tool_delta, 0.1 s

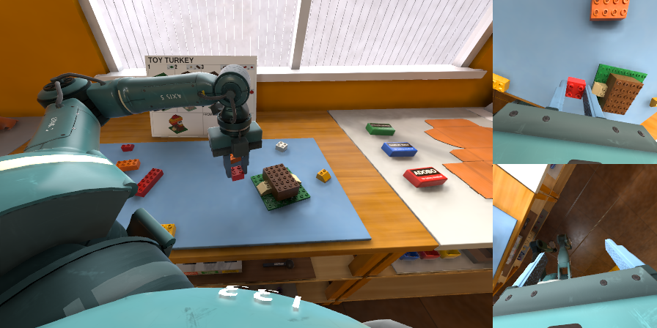R 454 117 -20, 0 100 0, 79 0 -61, 110. L -25 324 345, -1 100 0, 95 1 32, 30. Base. Head 38 41. Camera 418, 0 66 75, 100 0 0

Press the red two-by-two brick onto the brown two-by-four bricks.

R500500500500500500500 L474561497499500498470 B500500500 E500500
